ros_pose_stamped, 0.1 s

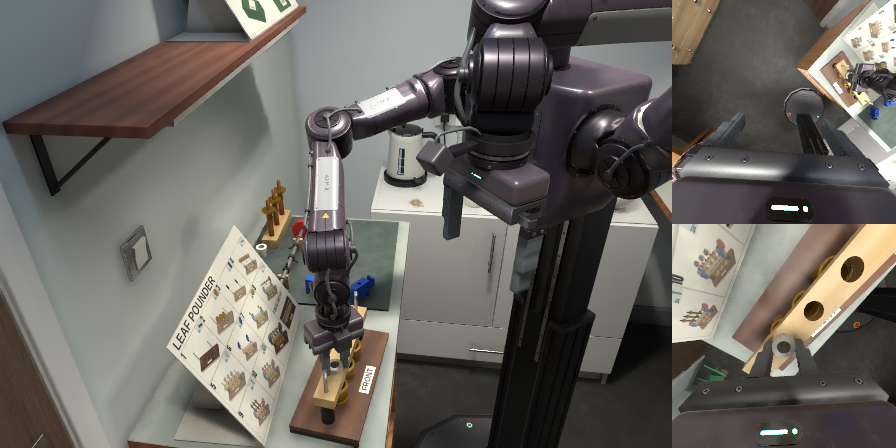R 482 -22 122, 1 -1 -100, -100 -4 -1, 31. L 428 300 575, 0 0 -100, 0 -100 0, 110. Base. Camera 796 682 930, -36 -77 -52, -89 45 -4
right_pose: {position: {x: 0.4816, y: -0.0224, z: 0.1215}, orientation: {x: -0.723, y: 0.691, z: -0.004, w: 0.001}}
right_gripper: {position: 0.0310}
left_pose: {position: {x: 0.4278, y: 0.2999, z: 0.5754}, orientation: {x: 1.000, y: 0.000, z: 0.000, w: 0.001}}
left_gripper: {position: 0.1100}
base: {forward: 0.0000, left: 0.0000, turn_left: 0.000}

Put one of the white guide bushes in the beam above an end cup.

right_pose: {position: {x: 0.4807, y: -0.0232, z: 0.1071}, orientation: {x: -0.722, y: 0.691, z: -0.003, w: 0.001}}
right_gripper: {position: 0.0184}
left_pose: {position: {x: 0.4315, y: 0.3004, z: 0.5744}, orientation: {x: 1.000, y: 0.000, z: -0.001, w: 0.000}}
base: {forward: 0.0000, left: 0.0001, turn_left: 0.000}
